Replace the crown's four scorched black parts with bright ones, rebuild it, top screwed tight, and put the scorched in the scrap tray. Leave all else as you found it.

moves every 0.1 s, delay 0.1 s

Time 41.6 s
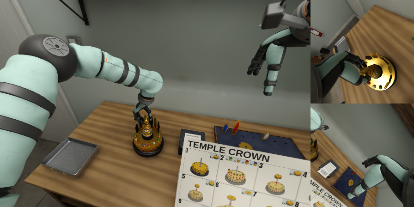C536 R557533317500600500526500597081t513490603i518589604m503590605e608505249 L487604362533594495593466485024t513479604i521443606m505442606e447519315 E515531

L501499501500547500500t500505500i499494500m500495500
L501499500500552500500t500504500i499494499
L501498500500553499500i499497499m500497499e476510502
L501498500500553499500t500501500m500500499
L502499499500553500500i500501500
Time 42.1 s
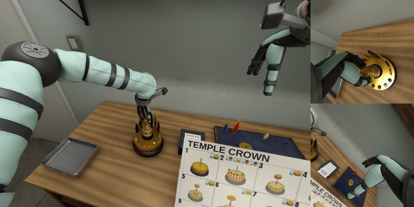C536 R557533317500600500526500597081t513490603i518589604m503590605e608505249 L488603362518594471550466420034t512484604i520437605m505437606e436522316 E515531

L502499499500553500500
L501499499500553499500
L501499498500552499500
L502499498499552500500
L502499497499553500500
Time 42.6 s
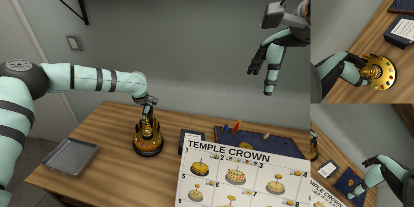C536 R557533317500600500526500597081t513490603i518589604m503590605e609505249 L488603362481594472450466420034t512484604i520438605m505438605e424534317 E515531

L501499497500553500500e499518503
L500498497500553500500
L500498496500553500500
L500499496500553500500
L500499497500553500500
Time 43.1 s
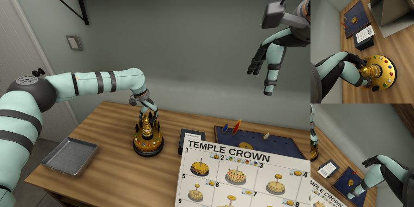C536 R557533317500600500526500597081t513490603i518589604m503590605e608505249 L488603362466594498407466492034t512484604i520438605m505438605e424542319 E515531

L500499497500553500500
L499499497500553501500
L498499497500553501500e520506504
L498498497500553501500
L498498497500553501500
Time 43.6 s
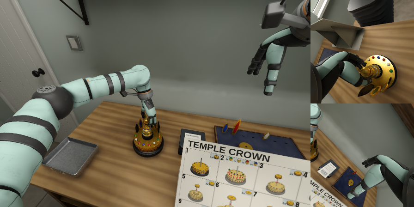C536 R557533317500600500526500597081t513490603i518589604m503590605e608505249 L488604362483594530452466581034t512484604i520438605m505438605e433549321 E515531

L498499498500553501500
L497498499501552501500
L497498500501552501500
L498499500500553501500
L498499500500548501500
